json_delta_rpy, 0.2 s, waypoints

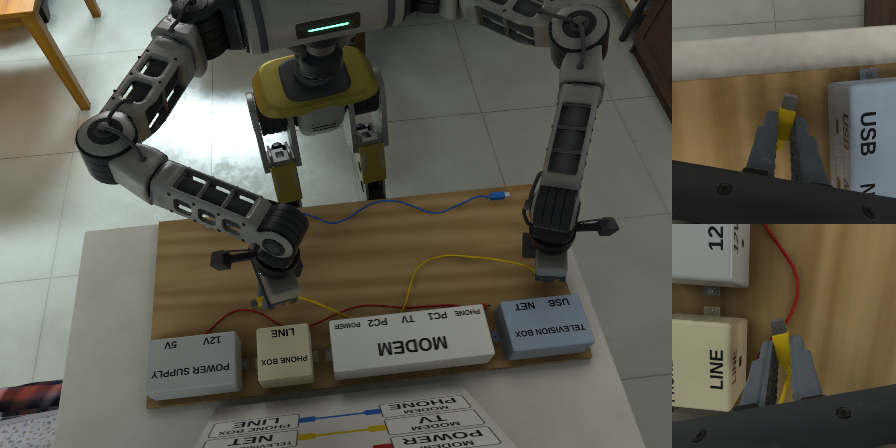R 494 -221 84, 3 -26 -97, -99 -13 0, 13. L 573 283 59, 12 23 -97, 89 -45 0, 13. Base. Camera 862 -178 942, -48 11 -87, 26 96 -2

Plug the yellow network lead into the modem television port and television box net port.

{"right": {"position": {"x": 1.7, "y": 45.4, "z": 10.8}, "rotation": {"roll": 0.2, "pitch": 0.2, "yaw": 13.2}, "grip": 0.00}, "left": {"position": {"x": -11.9, "y": -7.4, "z": 14.5}, "rotation": {"roll": -0.3, "pitch": 0.5, "yaw": -13.0}, "grip": 0.00}, "base": {"forward": -0.2, "left": 0.0, "turn_left": 0.0}}
